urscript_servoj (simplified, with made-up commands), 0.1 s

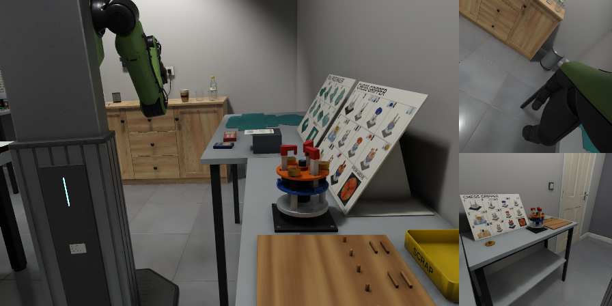R joints 20 8 131 -115 12, 485 -200 238, 0 0 -100, 98 -21 0, 15, tips 15 25 124, 15 67 125, 6 43 74, -10 40 66. Torso joints 765. Base. Camera -1076 -428 352, 96 -5 -27, -7 -100 -5
servoj([0.3482, 0.1330, 2.2894, -2.0006, 0.2087])
rq_move(214)
set_thumb([0.015, 0.025, 0.124])
set_index([0.015, 0.067, 0.125])
set_middle([0.006, 0.043, 0.074])
set_ring([-0.010, 0.040, 0.066])
set_torso([0.765])
set_base([0.000, 0.000, 0.0000])

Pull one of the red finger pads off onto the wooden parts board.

servoj([0.3472, 0.1338, 2.2925, -2.0013, 0.2095])
rq_move(215)
set_thumb([0.015, 0.026, 0.124])
set_index([0.014, 0.068, 0.125])
set_middle([0.006, 0.043, 0.075])
set_ring([-0.010, 0.040, 0.067])
set_base([-0.030, 0.000, 0.0068])
